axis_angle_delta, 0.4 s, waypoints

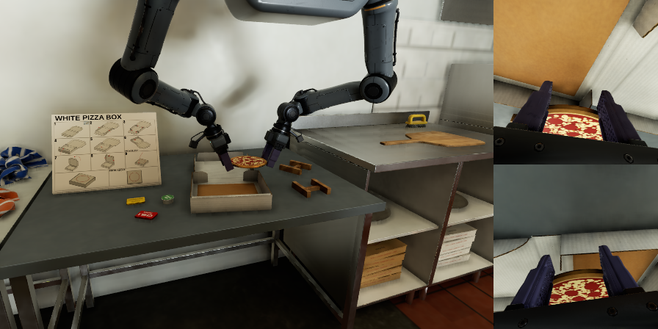R 334 -91 98, 0 37 -93, -100 0 0, 60. L 334 74 98, 0 -38 -93, 100 -1 0, 60. Base. Camera -734 339 461, 90 -29 -31, -30 -95 2

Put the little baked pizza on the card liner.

right position: 0.0 0.0 0.0; rotation: 0.56 0.32 -0.76 0.3
left position: 0.1 0.0 0.0; rotation: 0.06 0.82 0.56 0.8
base: -0.9 -0.4 1.8
